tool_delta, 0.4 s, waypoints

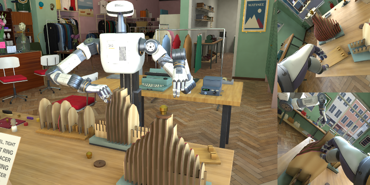R -165 394 1293, 53 84 -15, 80 -55 -25, 4, tips 15 40 124, 22 60 126, 4 58 126, -10 40 67, -22 39 60. L 194 344 1258, 0 100 0, 10 0 99, 23, tips 15 -28 124, 23 -66 126, 6 -66 125, -10 -40 66, -21 -39 59. Base. Camera 637, 0 26 97, 100 1 0

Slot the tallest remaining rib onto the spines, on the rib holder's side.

R501498503500500500496t499504499i500497499m500497499r500500500l500500499 L500500500500500500501t500501500i499500500m500500500r500500501l500500500 B500500500
